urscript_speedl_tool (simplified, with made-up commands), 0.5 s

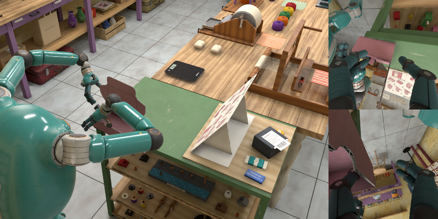R -350 1167 1294, -57 80 19, -56 -20 -80, 79, tips 0 -58 147, 12 38 146, -12 37 147. L -327 1126 1453, 42 69 -59, 63 24 74, 70, tips 0 44 145, 12 -43 147, -12 -42 146. Base. Camera 2057, 1 63 77, 100 -2 0

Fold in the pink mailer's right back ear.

right: speedl(in_tool([0.000, 0.000, 0.000, 0.00, 0.00, 0.00]), a=5)
right: rq_move(96)
right: set_thumb([0.000, 0.000, 0.000])
right: set_index([0.000, 0.000, 0.000])
right: set_middle([0.000, 0.000, 0.000])
left: speedl(in_tool([-0.017, -0.025, -0.002, -0.31, 0.13, -0.57]), a=5)
left: rq_move(149)
left: set_thumb([0.000, -0.012, 0.000])
left: set_index([0.000, 0.012, 0.000])
left: set_middle([0.000, 0.012, 0.000])
set_base([0.000, 0.000, 0.000])
